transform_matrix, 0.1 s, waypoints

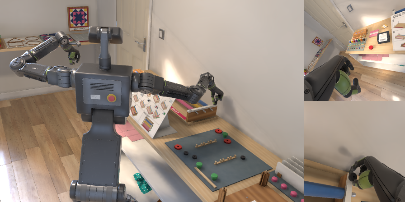R 474 -700 928, -1 0 -100, 28 -96 0, 3, tips 0 33 124, 28 57 125, 7 45 69, -10 42 62, -21 40 56. L 399 267 1168, 0 -1 -100, -96 27 0, 16, tips 17 -26 107, 17 -69 108, 6 -44 74, -10 -40 66, -22 -39 60. Base. Camera -1476 -281 1857, 90 1 -44, 4 -100 6
right matrix: 0.960 0.280 -0.007 0.474 0.280 -0.960 -0.004 -0.700 -0.008 0.002 -1.000 0.928; gripper: 0.003; thumb: 0.000 0.033 0.124; index: 0.028 0.057 0.125; middle: 0.007 0.045 0.069; ring: -0.010 0.042 0.062; little: -0.021 0.040 0.056
left matrix: -0.269 -0.963 -0.002 0.399 -0.963 0.269 -0.007 0.267 0.008 0.000 -1.000 1.168; gripper: 0.016; thumb: 0.017 -0.026 0.107; index: 0.017 -0.069 0.108; middle: 0.006 -0.044 0.074; ring: -0.010 -0.040 0.066; little: -0.022 -0.039 0.060
base: 0.000 0.000 0.000

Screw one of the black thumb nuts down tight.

right matrix: 0.956 0.294 -0.004 0.474 0.294 -0.956 -0.002 -0.700 -0.005 0.001 -1.000 0.928; gripper: 0.000; thumb: 0.012 0.036 0.123; index: 0.021 0.056 0.123; middle: 0.007 0.045 0.068; ring: -0.010 0.042 0.061
left matrix: -0.270 -0.963 -0.002 0.400 -0.963 0.270 -0.008 0.267 0.008 0.000 -1.000 1.168; thumb: 0.018 -0.025 0.107; ring: -0.010 -0.039 0.065; little: -0.021 -0.039 0.059
